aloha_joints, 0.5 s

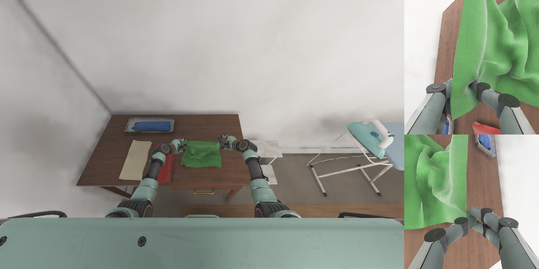R joints 8 -1 73 38 -47 -29, 594 -123 947, 59 47 -66, 75 0 67, 0, tips 0 -2 145, 12 5 147, -12 6 146. L joints 10 -3 65 39 -40 -33, 595 108 913, 60 -44 -67, -74 0 -67, 0, tips 0 4 146, 12 -3 147, -12 -5 147. Torso joints 937. Base. Head 0 55. Camera 125 -6 1693, 57 0 -82, 0 -100 0
[0.177, -0.049, 1.126, 0.680, -0.698, -0.575, 0.00, 0.000, 0.004, 0.146, 0.012, -0.003, 0.147, -0.012, -0.005, 0.147, 0.148, -0.022, 1.276, 0.659, -0.819, -0.507, 0.00, 0.000, -0.002, 0.145, 0.012, 0.005, 0.147, -0.012, 0.006, 0.146, 0.937, 0.000, 0.000, 0.000, 0.001, 0.959]

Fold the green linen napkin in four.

[0.190, -0.049, 1.102, 0.686, -0.688, -0.584, 0.00, 0.000, -0.011, 0.138, 0.012, 0.009, 0.141, -0.012, 0.009, 0.141, 0.159, -0.023, 1.254, 0.663, -0.808, -0.516, 0.00, 0.000, 0.010, 0.139, 0.012, -0.006, 0.142, -0.012, -0.003, 0.142, 0.937, 0.000, 0.000, 0.000, 0.002, 0.959]
